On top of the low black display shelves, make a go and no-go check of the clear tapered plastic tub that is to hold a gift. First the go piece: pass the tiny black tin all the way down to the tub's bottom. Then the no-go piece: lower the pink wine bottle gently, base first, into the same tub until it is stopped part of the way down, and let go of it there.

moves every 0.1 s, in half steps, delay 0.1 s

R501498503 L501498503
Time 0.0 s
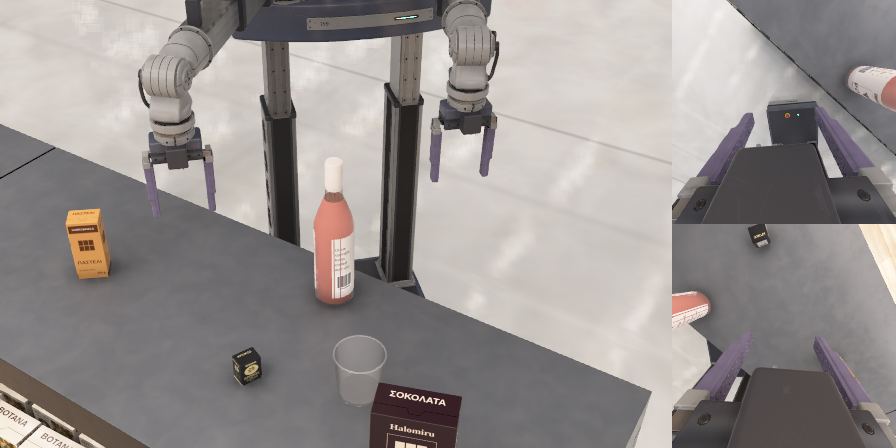C536 R440703536500600500402500479080e445640561 L558703564500600500402500479080e558640589

L493498502496502501500
L478498501487506502500
L464494500476510502500
L451490500470514502500
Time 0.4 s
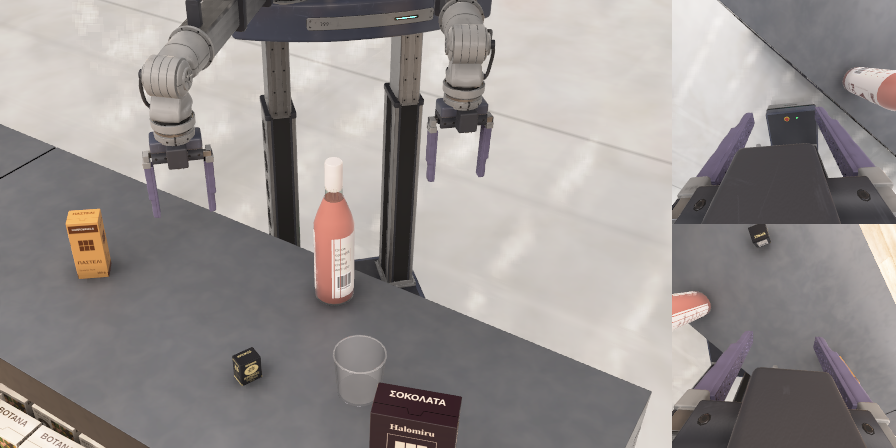C536 R440703537500600500402500479080e445640561 L555703564499600495402498481080e556640591

L445486500466516501500
L443482499465516503500
L443476499463516502500
L442472501463516504500
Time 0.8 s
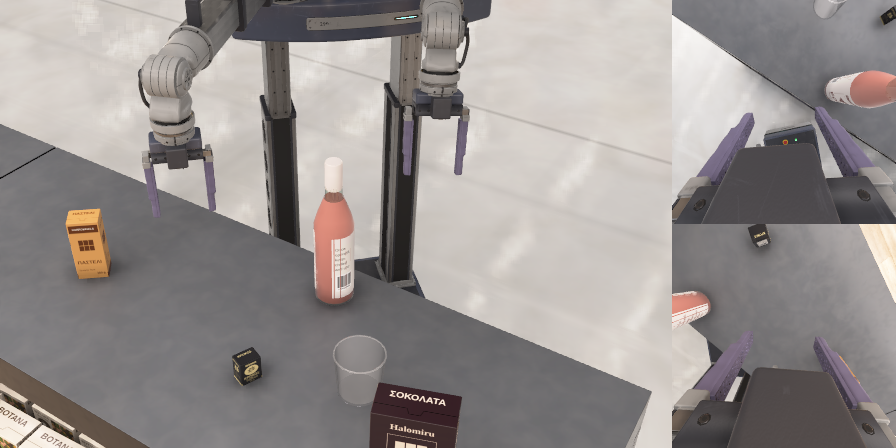C536 R440703537500600500402500479080e445640561 L544700563497596473400494493080e549640604

L442468501463516502500
L442464501465516503500
L441460500463516502500
L442456501463516504500
